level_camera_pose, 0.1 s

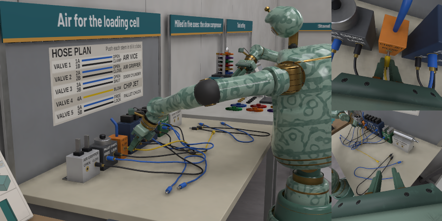R 384 264 2216, -65 64 -40, -52 1 85, 28. L -139 477 1602, -53 82 22, 39 0 92, 14. Base. Camera 532, 0 20 98, 100 0 0
R596566804435564460448501585028 L465619651447582522539500592014 B500500500

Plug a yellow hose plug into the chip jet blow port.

L463619652447582522539500592007
